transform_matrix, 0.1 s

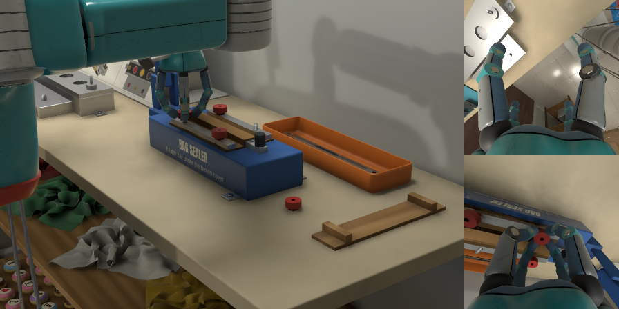R 464 -35 93, -1 0 -100, 55 83 0, 20, tips 0 -16 123, 17 0 123, 0 18 123, -17 0 123. L 339 336 190, 0 0 -100, 0 -100 0, 126, tips 0 73 123, 73 0 123, 0 -73 123, -73 0 123. Camera -275 -1090 495, 58 73 -35, 78 -63 -2
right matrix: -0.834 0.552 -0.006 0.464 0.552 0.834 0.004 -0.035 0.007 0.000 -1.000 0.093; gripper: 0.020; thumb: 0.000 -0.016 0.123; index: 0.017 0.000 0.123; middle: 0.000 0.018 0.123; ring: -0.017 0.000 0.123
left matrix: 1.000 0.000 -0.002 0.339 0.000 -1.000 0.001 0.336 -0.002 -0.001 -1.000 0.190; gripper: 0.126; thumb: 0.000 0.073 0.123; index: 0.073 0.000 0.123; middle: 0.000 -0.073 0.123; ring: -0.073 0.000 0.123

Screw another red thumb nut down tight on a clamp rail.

right matrix: -0.834 0.552 -0.006 0.464 0.552 0.834 0.004 -0.035 0.007 0.000 -1.000 0.088; gripper: 0.006; thumb: 0.000 -0.006 0.118; index: 0.004 0.000 0.117; middle: 0.000 0.003 0.116; ring: -0.003 0.000 0.116
left matrix: 1.000 0.000 -0.001 0.339 0.000 -1.000 0.001 0.336 -0.001 -0.001 -1.000 0.190
